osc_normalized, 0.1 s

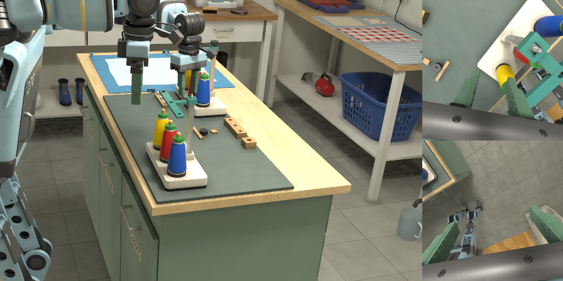R 400 -407 432, 0 0 -100, 0 -100 0, 110. L 544 82 250, 4 -5 -100, -76 -65 0, 41. Base. Camera 438 -1736 936, 10 90 -42, 99 -7 8

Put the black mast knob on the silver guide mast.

[0.000, 0.000, 0.000, 0.000, 0.000, 0.000, -1.00, 0.045, 0.106, -0.086, -0.006, -0.021, 0.206, 0.26, 0.000, 0.000, 0.000]
